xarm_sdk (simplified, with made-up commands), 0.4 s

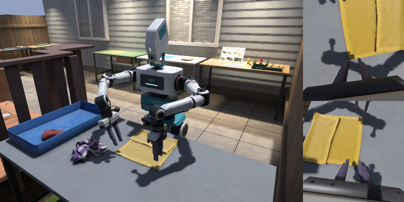R 573 44 79, -8 33 -94, 100 6 -7, 36. L 559 314 78, -6 -1 -100, -100 -6 6, 36. Base. Camera 1315 779 739, -77 -52 -37, -55 83 -1
right.set_servo_cartesian([573.4, 44.0, 79.4, -176.0, -19.5, 91.9])
right.set_gripper_position(237)
left.set_servo_cartesian([559.2, 314.0, 77.7, 176.6, -0.3, -86.7])
left.set_gripper_position(239)
base.move(0.0, 0.0, 0.0)

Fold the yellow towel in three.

right.set_servo_cartesian([586.9, 44.6, 71.0, -175.5, -24.9, 91.0])
left.set_servo_cartesian([571.7, 317.0, 68.0, 176.2, -0.1, -86.8])
base.move(0.0, -0.1, 0.0)
